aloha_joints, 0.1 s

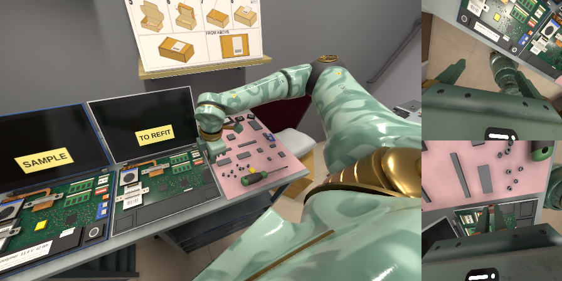R joints 106 56 -108 126 -122 94 -36, 398 -230 63, -1 -1 -100, -98 20 1, 12. L joints 136 61 -102 117 158 -124 100, 402 284 272, 0 0 -100, 0 -100 0, 110. Torso joints 291. Base. Head -36 46. Camera 150 -47 478, 56 -41 -72, -59 -81 0
[2.366, 1.072, -1.782, 2.044, 2.756, -2.172, 1.738, 1.00, 1.846, 0.970, -1.881, 2.197, -2.130, 1.638, -0.635, 0.11, 0.291, 0.000, 0.000, 0.000, -0.627, 0.803]

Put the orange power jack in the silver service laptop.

[2.367, 1.072, -1.782, 2.046, 2.757, -2.171, 1.739, 1.00, 1.782, 0.901, -1.867, 2.146, -2.157, 1.601, -0.518, 0.00, 0.291, 0.000, 0.000, 0.001, -0.624, 0.803]
